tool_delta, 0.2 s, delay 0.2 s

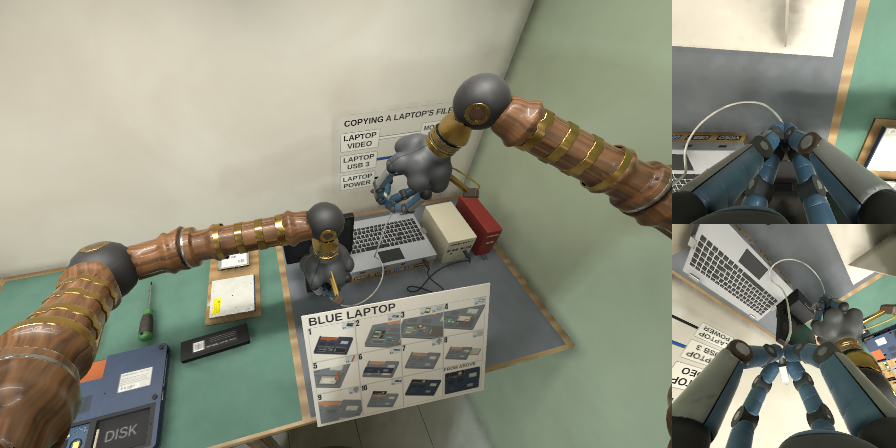R 121 482 525, -36 91 21, -91 -30 -30, 10, tips 0 -15 178, 13 0 177, 2 14 178, -20 -1 179. L -22 753 449, 1 100 3, -51 3 -86, 0, tips 0 8 182, 10 0 184, 1 -10 183, -12 3 185. Base. Camera 861, 0 73 68, 100 0 0

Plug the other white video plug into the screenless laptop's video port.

R500500500500500500490t500502499i499499500m498497499r503501499 L507507546510498500500t500472483i458500473m499541474r542497473 B500500500
